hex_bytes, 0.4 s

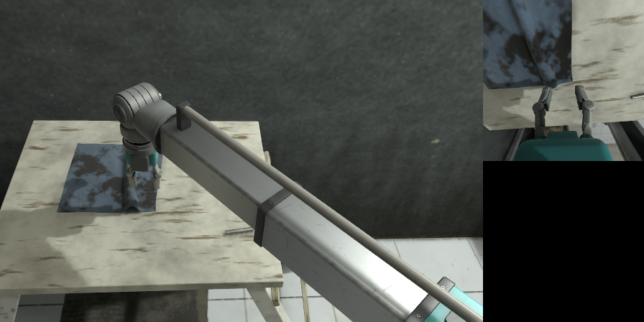R -152 739 731, 0 100 0, 100 0 1, 36. Camera 1524, 4 67 74, 100 -6 0

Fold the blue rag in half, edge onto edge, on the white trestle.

8017FF8E08008008007D0
